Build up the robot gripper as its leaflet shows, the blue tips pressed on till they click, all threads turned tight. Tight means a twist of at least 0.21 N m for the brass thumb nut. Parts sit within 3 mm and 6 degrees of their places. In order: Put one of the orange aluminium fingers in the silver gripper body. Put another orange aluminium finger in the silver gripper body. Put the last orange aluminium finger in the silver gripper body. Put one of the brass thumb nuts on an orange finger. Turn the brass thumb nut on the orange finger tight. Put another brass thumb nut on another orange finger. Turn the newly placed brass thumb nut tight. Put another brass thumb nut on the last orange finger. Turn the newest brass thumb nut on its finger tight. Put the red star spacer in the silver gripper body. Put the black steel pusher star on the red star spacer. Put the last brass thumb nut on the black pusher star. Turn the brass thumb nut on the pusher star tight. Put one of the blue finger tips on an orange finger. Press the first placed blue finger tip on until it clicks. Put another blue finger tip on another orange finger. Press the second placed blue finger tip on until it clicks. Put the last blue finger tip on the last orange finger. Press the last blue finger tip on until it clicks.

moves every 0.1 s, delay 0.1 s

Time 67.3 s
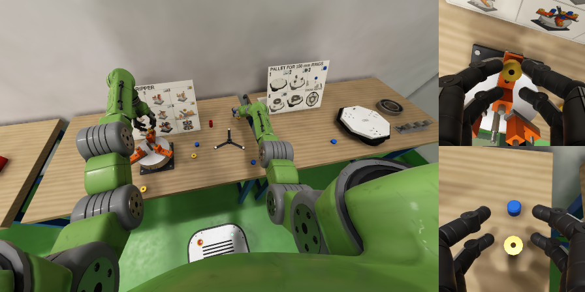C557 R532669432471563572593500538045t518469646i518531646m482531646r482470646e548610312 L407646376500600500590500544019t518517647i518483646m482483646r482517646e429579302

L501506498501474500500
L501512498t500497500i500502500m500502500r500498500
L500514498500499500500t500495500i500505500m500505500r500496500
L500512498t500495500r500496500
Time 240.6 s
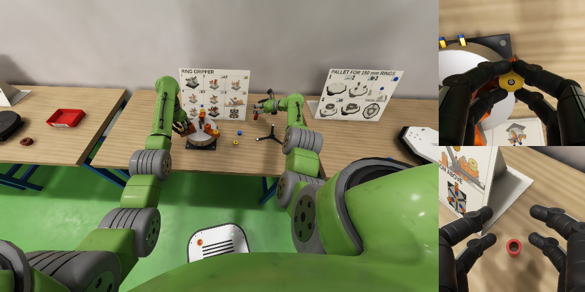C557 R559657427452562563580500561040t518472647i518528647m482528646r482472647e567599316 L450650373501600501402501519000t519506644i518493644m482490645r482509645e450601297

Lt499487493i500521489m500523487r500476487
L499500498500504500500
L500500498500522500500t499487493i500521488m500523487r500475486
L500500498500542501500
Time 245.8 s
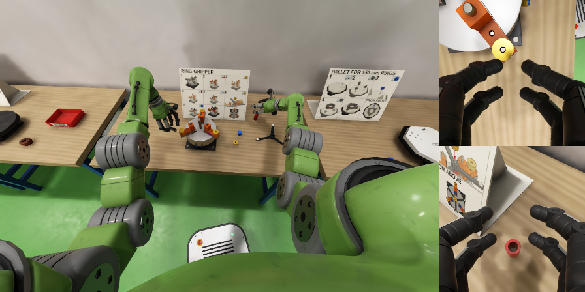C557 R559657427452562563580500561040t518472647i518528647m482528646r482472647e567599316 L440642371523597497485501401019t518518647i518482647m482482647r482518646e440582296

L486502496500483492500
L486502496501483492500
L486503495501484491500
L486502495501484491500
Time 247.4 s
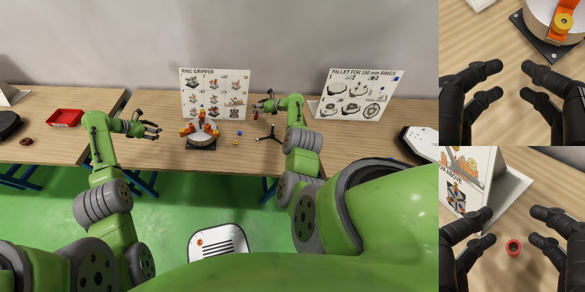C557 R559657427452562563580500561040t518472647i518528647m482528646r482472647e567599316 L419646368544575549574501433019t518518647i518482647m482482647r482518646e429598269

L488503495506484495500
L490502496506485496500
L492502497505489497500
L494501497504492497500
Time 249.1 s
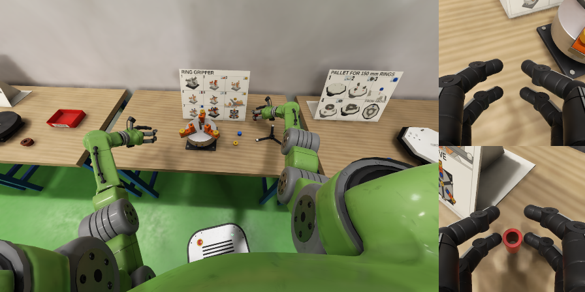C557 R560669427453562563580500560023t518481647i518520647m482521646r482480647e567603318 L413649367532564570591500458019t518518647i518482647m482482647r482518646e434605257

Rt500502499i500498499m500498499r500503499
Rt500512496i500484494m500481493r500519493
Rt500523489i500468483m500466483r500534482
Rt500524487i500466480m500461478r500539477
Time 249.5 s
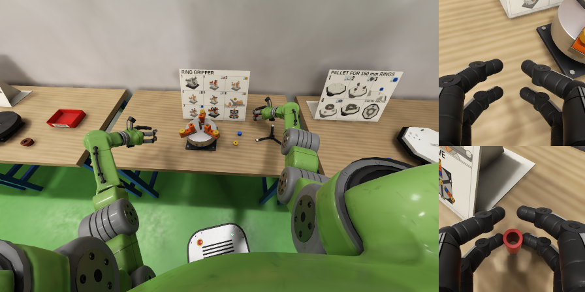C557 R560669427453562563580500560012t518486645i518513644m482518646r482483646e567603318 L413649367532564570591500458019t518518647i518482647m482482647r482518646e434605257

Rt500513493i500482489m500467482r500534481
Rt500490504i500514506m500499501r500500501
Ri500515507m500499502
R499497498t500491504m500498502r500500501
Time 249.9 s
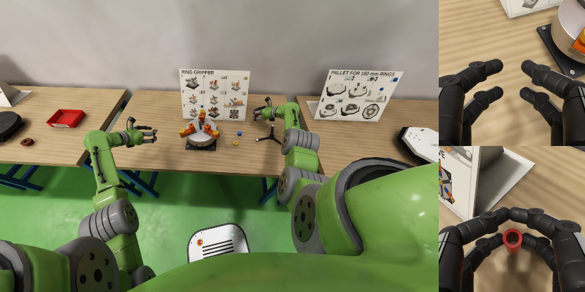C557 R560669427453562563580500560001t518489644i518507643m482518646r482483647e567603318 L413649367532564570591500458019t518518647i518482647m482482647r482518646e434605257

R499490498i500506502r500502500
R499481499m500496500
R500478499m500496499r500504499
R499481498m500495498
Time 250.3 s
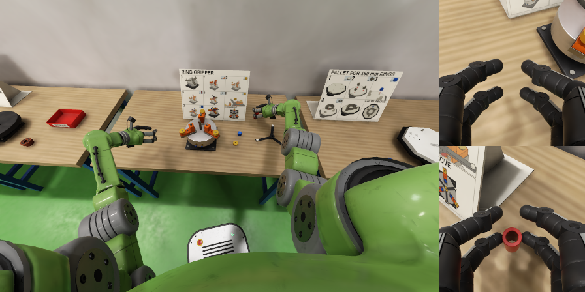C557 R560664427454562563580500559018t518483647i518517647m482518648r482481648e567602317 L413649367532564570591500458019t518518647i518482647m482482647r482518646e434605257

R499488498t500501500r500505499
Ri500499500m500495498
R500499499m500495498r500506498
hold
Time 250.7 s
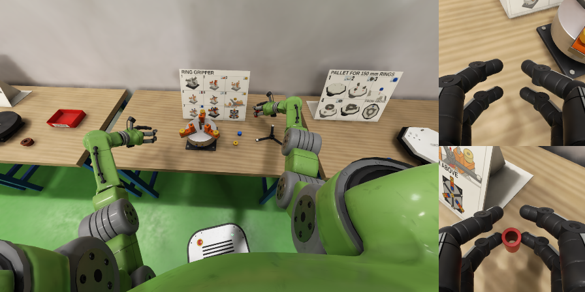C557 R560661427453562563580500559017t518484647i518516646m482517648r482481648e567601316 L413649367532564570591500458019t518518647i518482647m482482647r482518646e434605257

Rm500495498r500507498
Rr500507497
R499498498m500494497e500494502 Le500494501
R490494494500499500500r500508497e495501495
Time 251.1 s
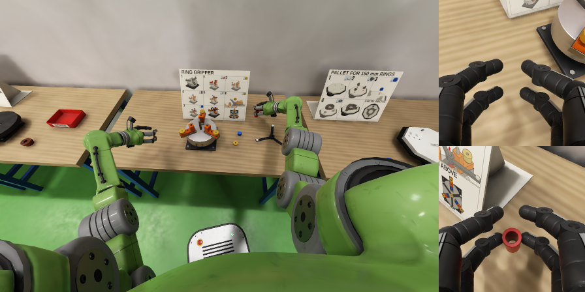C557 R560661427453562563580500560016t518484647i518516646m482518647r482482647e567601316 L413649367532564570591500458019t518518647i518482647m482482647r482518646e434605257

R478489489500498500500m500493497e488514486
R467485483500497500500e483522479
R460479481501495500500m500492498r500508497e481516479
R456478479500495500500
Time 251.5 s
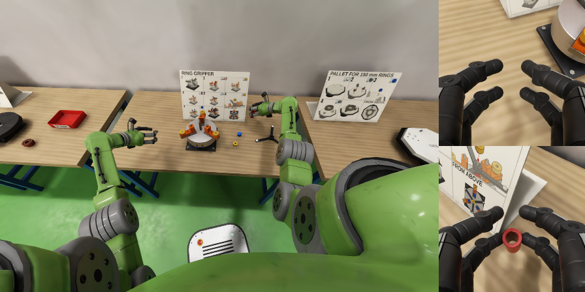C557 R550658422452562561578500562016t518484647i518516646m482518646r482482647e562607310 L413651367532564570591500458019t518518647i518482647m482482647r482518646e433605257

R456478479500495501500r500509497
R456478480500494501500m500491498
R457478480500494501500
R457478480500494501500r500509497
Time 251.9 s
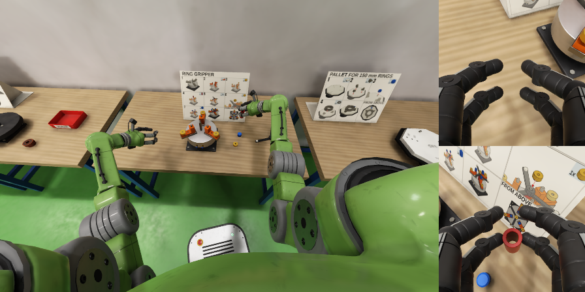C557 R531649414447562558574499568016t518484647i518516646m482518647r482483647e554610301 L413651367532564570591500458019t518518647i518482647m482482647r482518646e434605258

R456478479500494500500m500490497r500510497
R456478479500495500500
R456478479500495501500
R456478479499494501500m500490496
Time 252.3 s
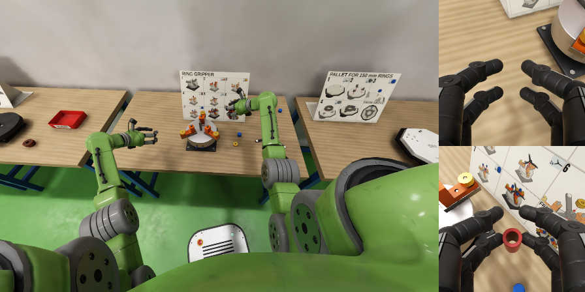C557 R512640405443562554569499573016t518484647i518516646m482518647r482483647e548610294 L413651367532564570591500458019t518518647i518482647m482482647r482518646e434605258

R457478480499494500500m500489496r500511497
R457479480500494500500
R457479480500494501500
R458478479500495501500r500512496
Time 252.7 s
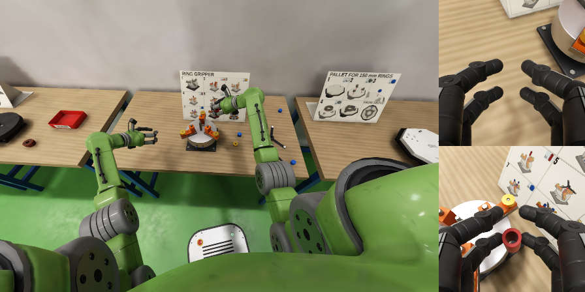C557 R493631396439562549562500578016t518484647i518516646m482517647r482482647e542608290 L413651367532564570591500458019t518518647i518482647m482482647r482518646e434605258

R458478479500495500500m500489496e487497497
R462484481500495500500e488500500
R468490485500496500500r500513495e490500500
R480501490500497501500e494503500 Le499499501
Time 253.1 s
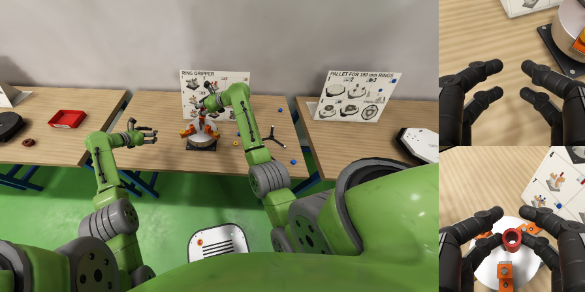C557 R478623389436562545558499582016t518484647i518516646m482517647r482482647e537606288 L413650367532564570591500458019t518518647i518482647m482482647r482518646e434605258

R492511495m500488496
R499511498r500513495
R502504499
Rr500514495
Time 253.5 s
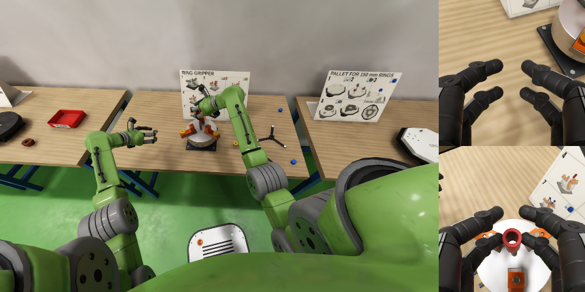C557 R472626386435562544556500583016t518484647i518516646m482517647r482483647e536607287 L413650367532564570591500458019t518518647i518482647m482482647r482518646e434604258

hold
R500499499m500487495
hold
Rr500514494
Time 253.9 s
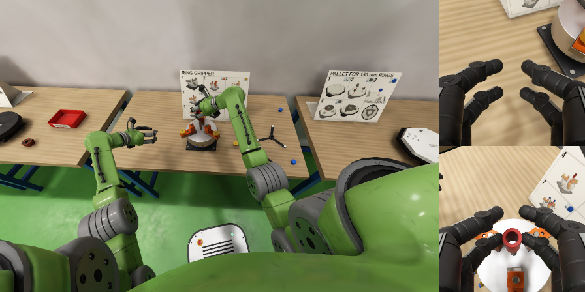C557 R472626386435562544556500583016t518484647i518516646m482517647r482483647e536607287 L413650367532564570591500458019t518518647i518482647m482482647r482518646e434604258

R502500499
Rm500486495r500515494
hold
hold
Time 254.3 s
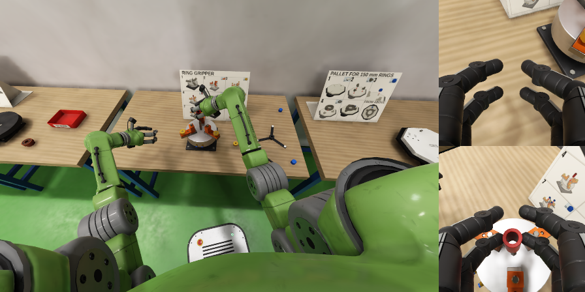C557 R472626386435562544556500583016t518484647i518516646m482517647r482483647e536607287 L413650367532564570591500458019t518518647i518482647m482482647r482518646e434604258

R500503499500500499500e499495501 Le500494501
R500508500500500498500
R501511500m500485494r500515494
R501512499
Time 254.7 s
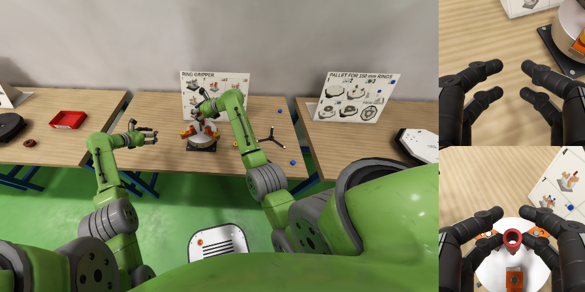C557 R472630386436563544556499583016t518484647i518516646m482517647r482483647e536608287 L413652367532564570591500458019t518518647i518482647m482482647r482518646e434605258

R501506499r500516494
hold
Rm500484494
hold
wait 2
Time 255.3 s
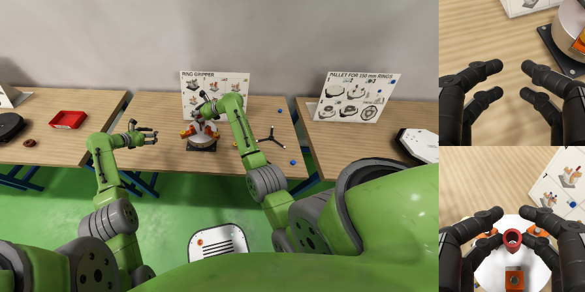C557 R472633386436563544556499583016t518484647i518516646m482517647r482483647e536609287 L413652367532564570591500458019t518518647i518482647m482482647r482518646e434605258

R501500499
R501501499500500501500m500483494r500517494
R501505499
R501508499
R501512499
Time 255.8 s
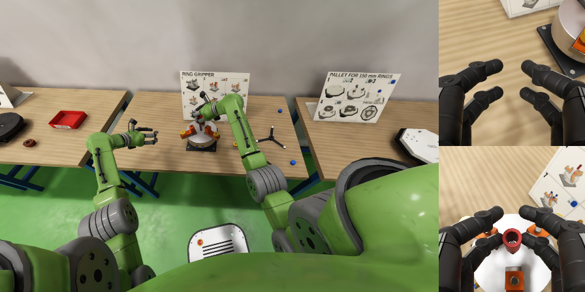C557 R472635386435563543556500583016t518484647i518516646m482517647r482483647e536610287 L413652367532564570591500458019t518518647i518482647m482482647r482518646e434605258

R501515499
R501517498r500518493
R501517498
R500516499m500483493
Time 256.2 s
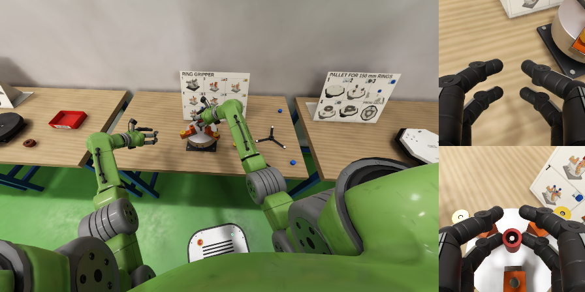C557 R473641386435563543556500583016t518484647i518516646m482517647r482483647e536612286 L413652367532564570591500458019t518518647i518482647m482482647r482518646e434605258

R500515499m500482493
R501516499
R501515499
R501508499r500519492
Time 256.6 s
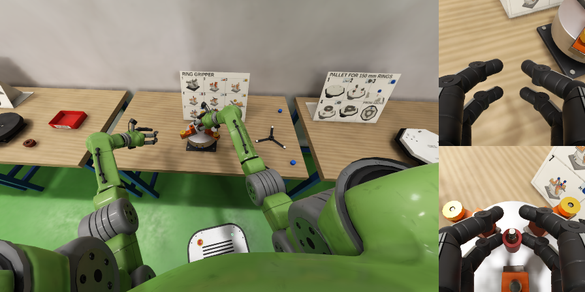C557 R472648386435563543555500583016t518484647i518516646m482517647r482483647e536615285 L413652367532564570591500458019t518518647i518482647m482482647r482518646e434605258

hold
hold
R501501499t500494500i500506500m500488494r500513493
Rt500489500i500511500m500494495r500506494
Rm500496495r500504495
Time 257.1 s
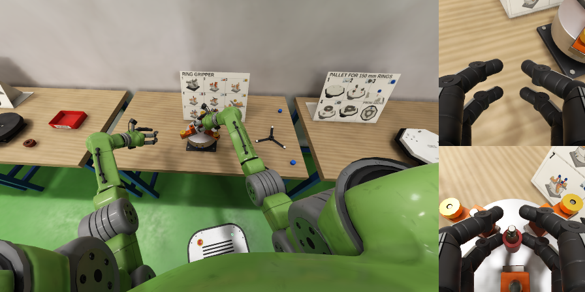C557 R473650387435563544556500583018t518482647i518517646m482517647r482483646e537616286 L413652367532564570591500458019t518518647i518482647m482482647r482518646e434605258

Rm500498496r500503496
Rm500499498r500501498
Rm500501499r500500499
Rm500502501r500498501
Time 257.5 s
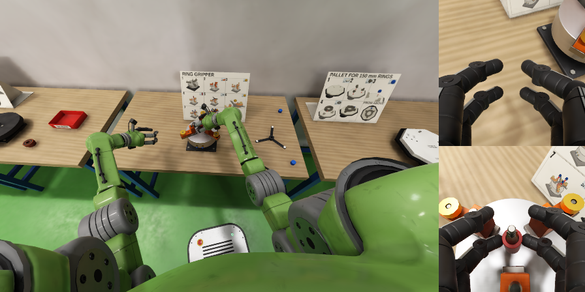C557 R473651386435563544556500583037t518473647i518526647m482518643r482482643e537616285 L413652367532564570591500458019t518518647i518482647m482482647r482518646e434605258

Rm500503501r500497502
Rm500505502r500495502
R500499499m500506502r500494502
Rm500505502r500495502
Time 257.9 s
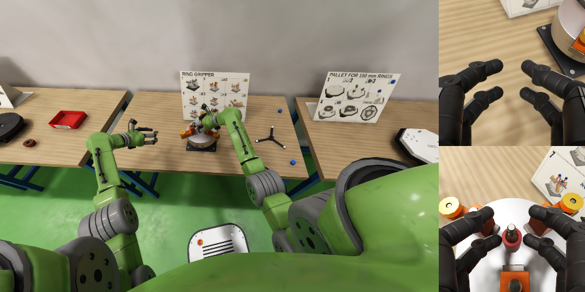C557 R473650386435563544556500583038t518473647i518527647m482521644r482479644e536616285 L413652367532564570591500458019t518518647i518482647m482482647r482518646e434605258

hold
Rr500498501
R501492499
R501480499
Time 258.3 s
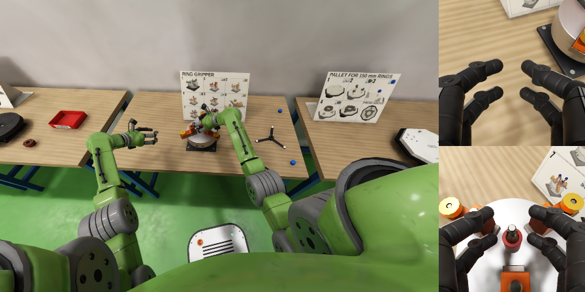C557 R473650386435563543556500583038t518473647i518527647m482526646r482474647e537616285 L413652367532564570591500458019t518518647i518482647m482482647r482518646e434605258

R508474499499503498500t500505500i500495500m500496500r500505500
R520476499497507496500
R532484499494510495500t500505500i500495500m500496500r500505500
R540492499493513493500t500504499i500495499m500495499r500506499
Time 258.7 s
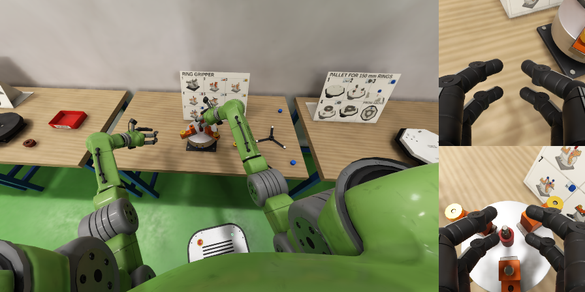C557 R478641386441566546561500579029t518477647i518523647m482523646r482477647e537612284 L413652367532564570591500458019t518518647i518482647m482482647r482518646e434605258

R545497499492515492500t500510497i500485495m500485496r500515495e506495496
R546499500492515492500t501500500i500500501m500499500r500499500e505500500 Le500500501
R546499500492515493500t500497501i500504501r500496501e505501504 Le500499501
R545499500491515493500i500507502m500507502e504499506 Le500498501
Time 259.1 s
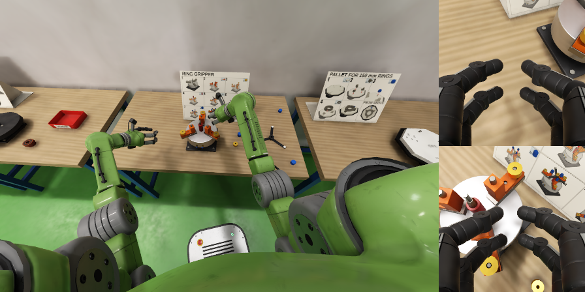C557 R497639387458577549576501564018t518482645i518516645m482516645r482484645e540609283 L413651367532564570591500458019t518518647i518482647m482482647r482518646e434604258

R546499500490516493500r500497501e504495507
R546499500490516494500e505497511 Le499497501
R546499500490515494500e505496513
R546499500490515494500
